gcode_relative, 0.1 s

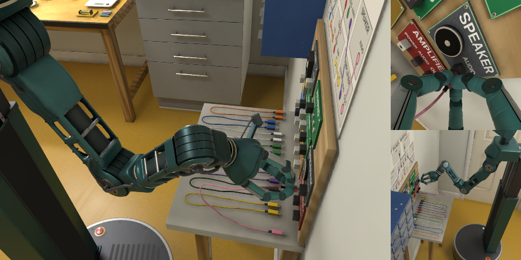R 594 -119 175, 83 -15 -53, 11 -90 42, 1, tips 0 -13 152, 0 0 146, -11 6 151. Camera 447 -539 746, -6 72 -69, 100 3 -6

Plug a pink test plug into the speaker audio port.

G91 G1 X1.8 Y-0.2 Z0.2 A0.0 B0.0 C0.0 S0.0
